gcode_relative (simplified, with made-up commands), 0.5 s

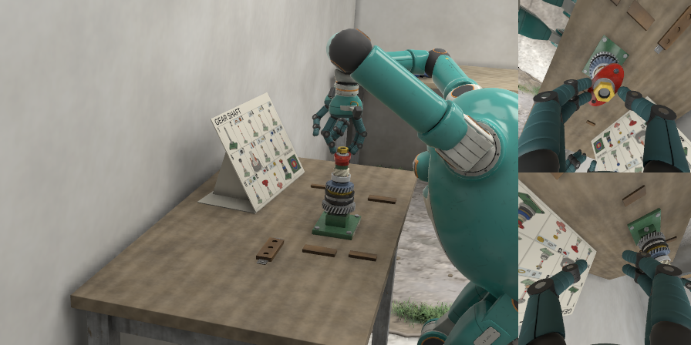R 481 -228 205, 19 57 -80, -88 45 11, 50, tips 0 -34 145, 12 33 146, -12 34 147. L 382 3 232, -1 1 -100, 84 54 0, 37, tips 0 28 145, 12 -26 147, -12 -26 147. Camera 60 1807 766, 28 -91 -32, -95 -30 3

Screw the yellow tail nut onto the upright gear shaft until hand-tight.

T1 G91 G1 X0.0 Y0.0 Z0.0 A0.0 B0.0 C0.0 S50.5
T2 G91 G1 X-0.1 Y-0.1 Z0.2 A0.0 B-0.2 C17.8 S21.7
T2 M100 (thumb) 0.0 -9.0 0.3
T2 M100 (index) 0.0 8.3 -0.1
T2 M100 (middle) 0.0 8.1 0.1
